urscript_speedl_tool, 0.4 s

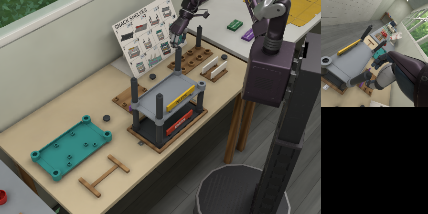R 88 1071 1444, -2 100 -1, -64 -2 -77, 39, tips 12 13 104, 20 65 105, 5 65 105, -8 34 55, -18 32 49. Base. Camera 1405, 0 71 70, 100 -1 0

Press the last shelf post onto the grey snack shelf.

speedl(in_tool([0.000, 0.000, -0.017, -0.01, -0.01, -0.07]), a=5)
rq_move(128)
set_thumb([0.000, 0.000, 0.000])
set_index([0.000, 0.000, 0.000])
set_middle([0.000, 0.000, 0.000])
set_ring([0.000, 0.000, 0.000])
set_little([-0.001, 0.001, 0.003])
set_base([0.000, 0.000, 0.000])
